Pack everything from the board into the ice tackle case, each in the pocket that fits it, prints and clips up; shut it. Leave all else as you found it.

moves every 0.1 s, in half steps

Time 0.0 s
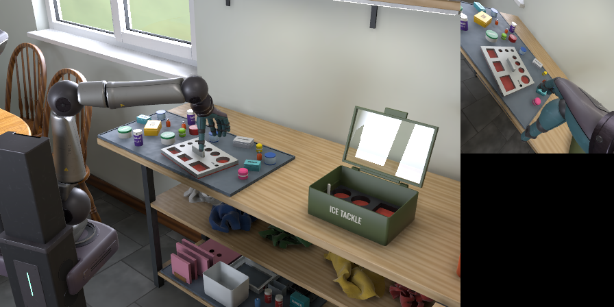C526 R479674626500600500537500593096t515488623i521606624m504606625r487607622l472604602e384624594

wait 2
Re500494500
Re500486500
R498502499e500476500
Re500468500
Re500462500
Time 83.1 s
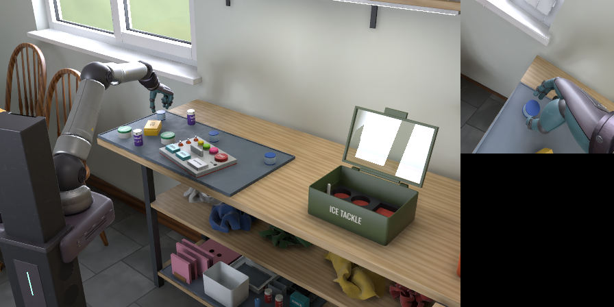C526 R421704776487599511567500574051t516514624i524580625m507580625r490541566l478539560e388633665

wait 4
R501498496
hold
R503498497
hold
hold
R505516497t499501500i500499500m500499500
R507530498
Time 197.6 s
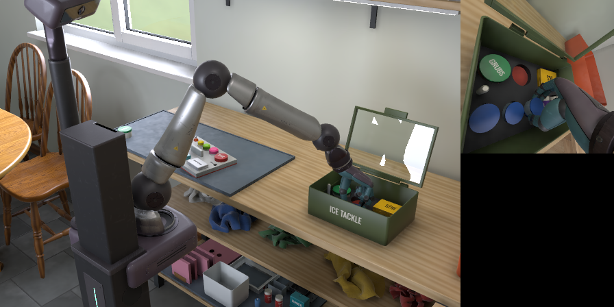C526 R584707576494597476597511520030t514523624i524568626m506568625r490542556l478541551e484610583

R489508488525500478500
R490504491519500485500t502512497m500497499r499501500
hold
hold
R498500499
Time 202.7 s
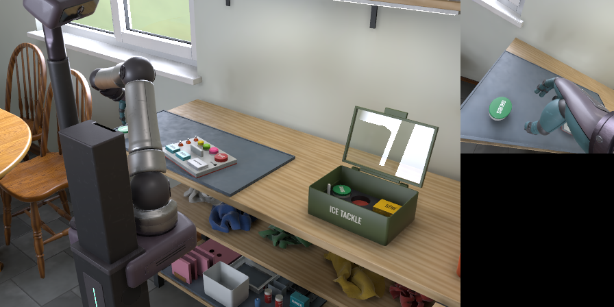C526 R401694724497599516581493558067t515506624i524588625m507587625r490540566l479540559e428620626

R422544561506494502500
R449552539506494500500
R474546519
R488536507
R498518499
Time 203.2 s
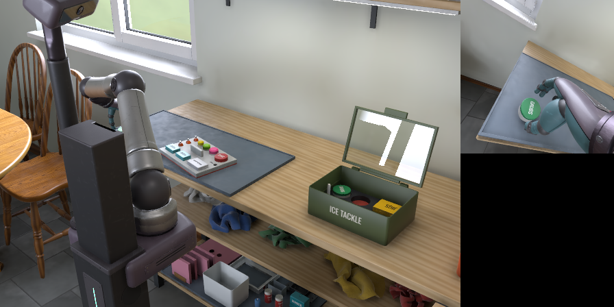C526 R390703733497598519579491560067t515506624i524588625m507587625r490540566l479540559e419631634

hold
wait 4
R501498496
hold
Re507504504
R501498496
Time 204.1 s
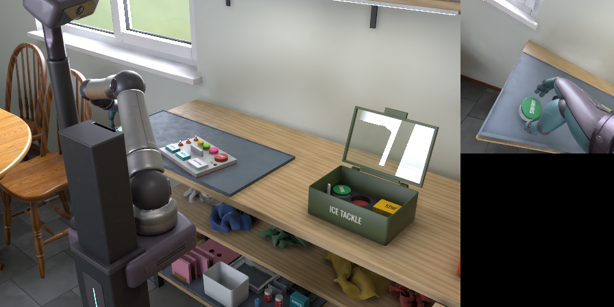C526 R390704733497598519579491560067t515506624i524588625m507587625r490540566l479540559e420631634

hold
hold
hold
R504514499t500501500i500499500
R506528502t500504500i500496500m500497500
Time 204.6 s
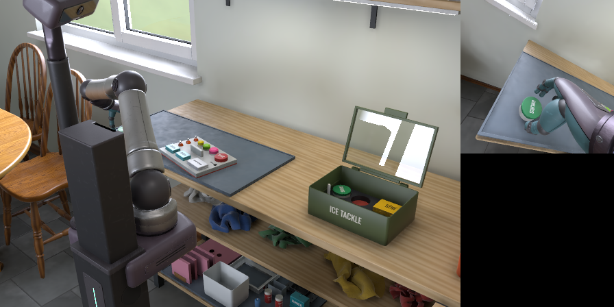C526 R390705733497598519579491560067t515506624i524588625m507587625r490540566l479540559e420631634

R508534502t500505500i500498500m500498500
R504526501i500496500m500496500
R501516498t500505500i500495500m500495500
Rt500504500
R499504498t500504500i500495500m500495500
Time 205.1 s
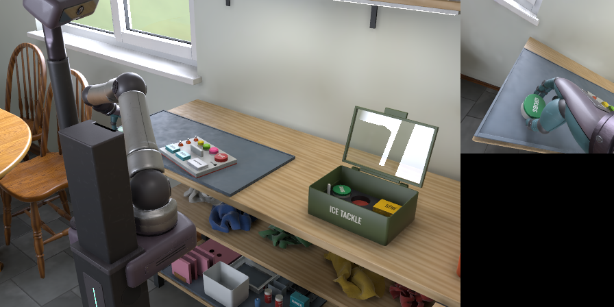C526 R391710734497598519579491560053t515513624i524581626m506581625r490540566l479540559e420633636

Rt500504500i500495500m500495500
R501498498t500504500i500495500m500495500
R501496498t500499500i500501500m500499500
R501492496t500504500i499499500
R501484496t500509499i499497499m500498499r500500498l500500498
R504466495t501513498i499494499m500496499r500500497
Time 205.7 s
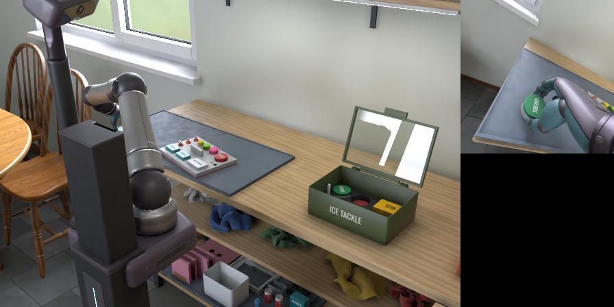C526 R391710734497598519579491560050t515514624i524580626m506579625r490540566l479540559e420633636

R513450489502502501500t501511499m500495499l501500497
R543434467502506501500t501511498i500492499m500494499r500500497
R579428442502510501500t501511499r500500497l501501498
R613436418502510501500l500500498
R633452407502510501500r500500497l500500498e577406412
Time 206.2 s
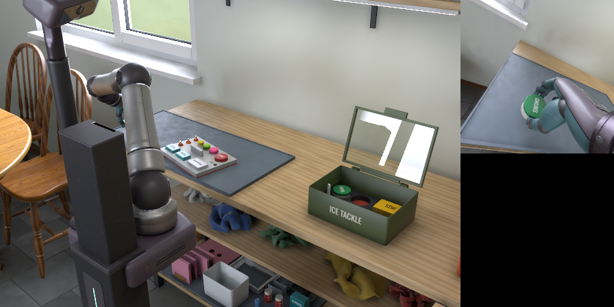C526 R399699728497598520581491557048t515515624i524578625m507578625r490540562l479540555e427621627

R641468399502510501500
R644476398502510501500i499494500r500501497l500501498
R644480396502512501500
R644482396502512501500
R646482397502514501500r500501498l500501498
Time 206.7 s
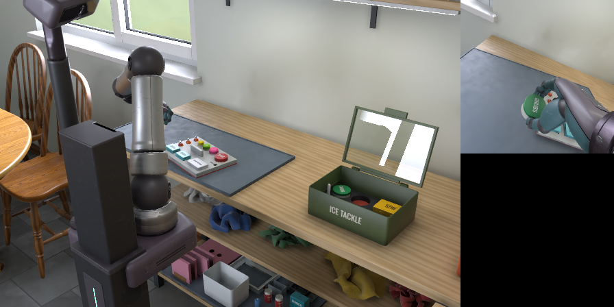C526 R431693706498597523586490550048t515515624i524578625m507577625r490541558l478541553e440605605

R646482397502514501500
R644482396502516499500
R644482396502516499500
R644482398502516499500r500502499
R646482398502516501500
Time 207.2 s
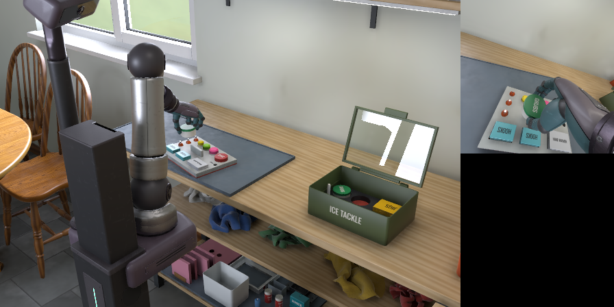C526 R461689685501597525591489541048t515515624i524578626m507577625r490542556l478542551e443597583

R644482396502516501500
R644482396504516501500
R644482396504516499500
R646482397504516499500
R646482398504516499500
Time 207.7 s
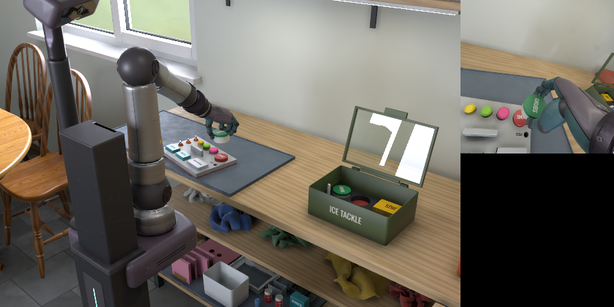C526 R488686667503596527594489531048t515515624i524578626m507577625r490543556l478542551e440596567

R644482398504516501500
R644482398504516501500
R644482396504516499500
R646482397502516499500
R646482397502516499500
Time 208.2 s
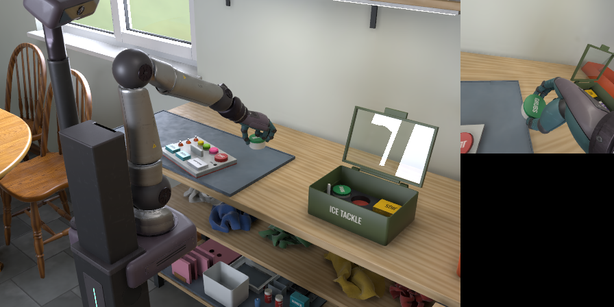C526 R521683644505595529597489519048t515515624i524578626m507577625r490543556l478542551e438596564

R646482398502516499500
R646482398502516499500
R644482396502514499500
R646482397502514499500
R644482396504512499500
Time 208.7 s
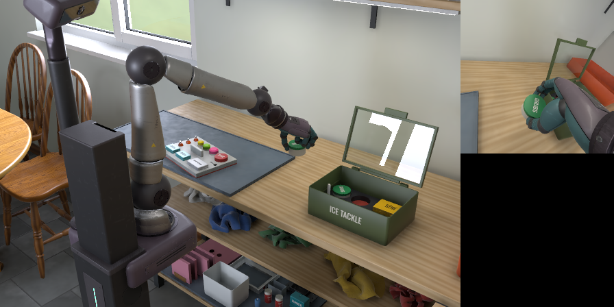C526 R548679625508595530599489509048t515515624i524578626m507577625r490543556l478542551e446596572

R644484398504512499500
R644486398502510499500
R641492401502510499500
R629504408502508499500
R611518419502508499500
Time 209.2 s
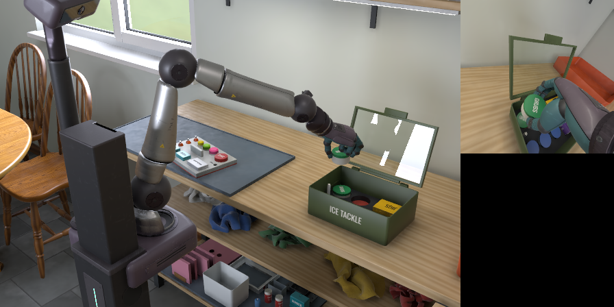C526 R578677604510594531599489501048t515515624i524578626m507577625r490543556l478542551e466600575

R582534440502508499500
R553546459502508499500
R527546479
R509536490
R501520496
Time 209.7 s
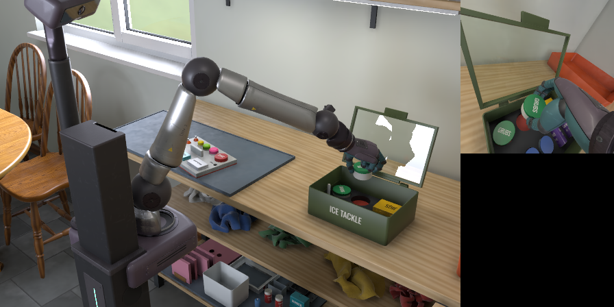C526 R593685594512594532599489496048t515515624i524578626m507577625r490543556l478542551e478605573

hold
hold
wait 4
R496498501
hold
hold
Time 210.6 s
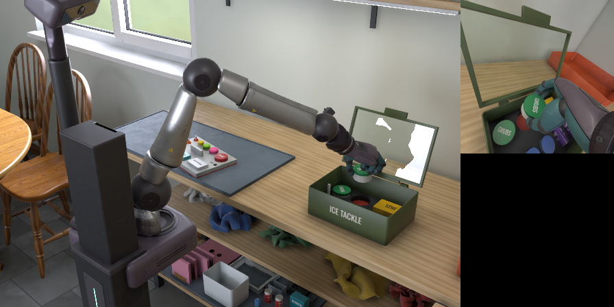C526 R592687594512594532599488496048t515515624i524578626m507577625r490543556l478542551e478605573

R496498499
hold
hold
R499506496504500499500
R500516494506500500500
R500536494
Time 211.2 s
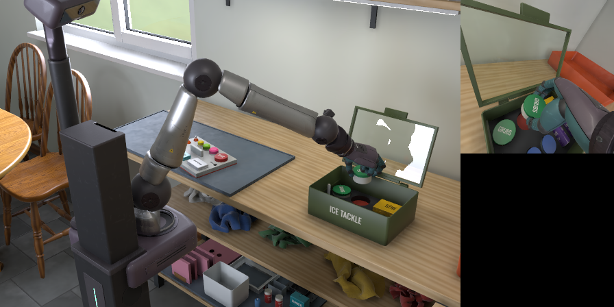C526 R592688594512593534599488496048t515515624i524578626m507577625r490543556l478542551e479605572

R499552496504500501500
R496566499
R497570497
R496558499
R498542499
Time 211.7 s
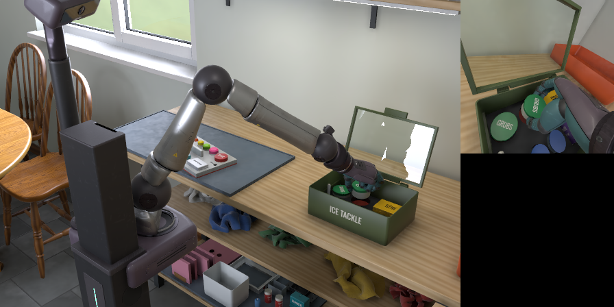C526 R592701593512593535599489496048t515515624i524578626m507577625r490543556l478542551e485608567

R498526499501500498500
R498518499
R498512499
R499510498
R497506495
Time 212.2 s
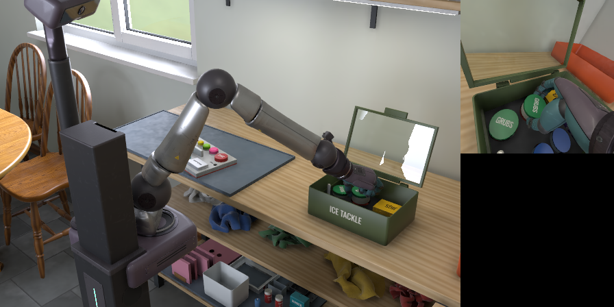C526 R593705593512593535599488496048t515515624i524578626m507577625r490543556l478542551e487610564

R495504490
R494502492498500499500
R497506495496500501500
R499508504489500503500
R500512508482500505500
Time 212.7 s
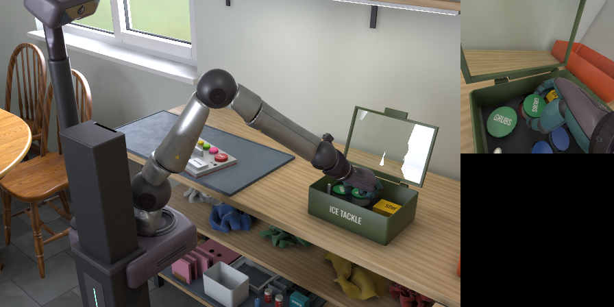C526 R592706592512594532599489496048t516515624i524579626m507577625r490543556l478542551e488610565

R501512513477500506500
R501512513478500504500
R499510510482500503500
hold
hold
